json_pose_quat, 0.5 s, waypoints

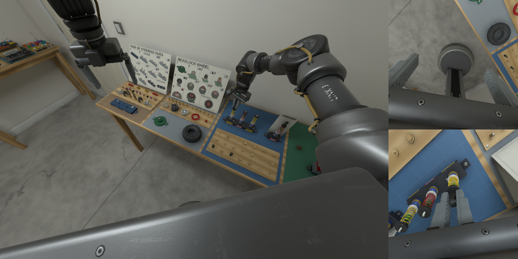R 649 -385 148, 0 0 -100, 89 45 0, 12. L 550 168 460, 0 0 -100, 0 -100 0, 110. Base. Camera 122 -14 723, 57 -11 -81, -20 -98 0
{"right": {"position": [0.649, -0.385, 0.148], "rotation": [0.000, -0.523, -0.852, -0.001], "gripper": 0.012}, "left": {"position": [0.550, 0.168, 0.460], "rotation": [0.000, 1.000, 0.000, -0.001], "gripper": 0.110}, "base": [0.000, 0.000, 0.000]}

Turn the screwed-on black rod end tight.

{"right": {"rotation": [0.000, -0.873, -0.489, 0.000], "gripper": 0.007}}
